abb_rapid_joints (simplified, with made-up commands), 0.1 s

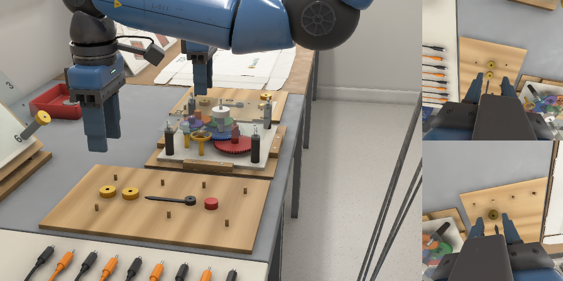R joints 3 13 81 0 -94 -2, 518 -236 53, 0 0 -100, -1 -100 0, 42. L joints -1 22 78 0 -100 1, 569 204 109, -1 -1 -100, 0 -100 1, 42. Torso joints 831. Base. Camera 231 913 440, 21 -89 -40, -97 -22 -1
T_ROB_R: MoveAbsJ [2.7,13.3,81.0,-0.1,-94.4,-2.4], v10, fine, tool0;
T_ROB_R: g_MoveTo 41.8;
T_ROB_L: MoveAbsJ [-1.3,22.1,78.1,0.4,-100.5,1.2], v10, fine, tool0;
T_ROB_L: g_MoveTo 42.4;
Set_torso [830.5];
Set_base [0.0,0.0,0.0];

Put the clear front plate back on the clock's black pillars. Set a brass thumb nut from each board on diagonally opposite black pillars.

T_ROB_R: MoveAbsJ [2.7,13.2,81.1,-0.1,-94.4,-2.4], v10, fine, tool0;
T_ROB_L: MoveAbsJ [-0.8,22.5,70.5,0.1,-93.0,0.6], v400, fine, tool0;
Set_base [0.1,0.0,0.0];
